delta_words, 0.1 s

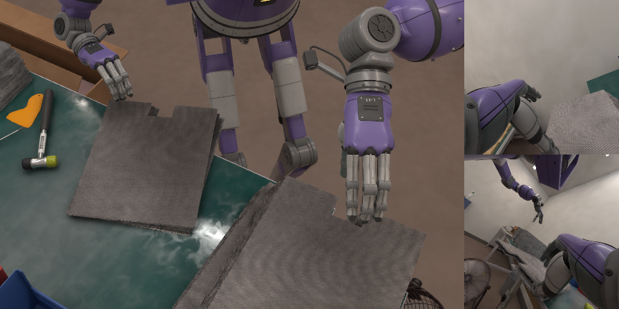R -254 882 882, 42 69 -59, 40 -72 -56, 46, tips 15 16 124, 18 81 125, 4 71 124, -12 70 121. L 165 634 438, -3 91 -42, 6 42 90, 96, tips 15 12 123, 21 -106 124, 4 -106 125, -13 -107 122. Camera 924, -1 78 62, 100 1 0

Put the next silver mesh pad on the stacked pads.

R left 4 up 5 away 17 tipaway 1 open 37t500478499i501518500m500520502r500519501 L right 0t500501500
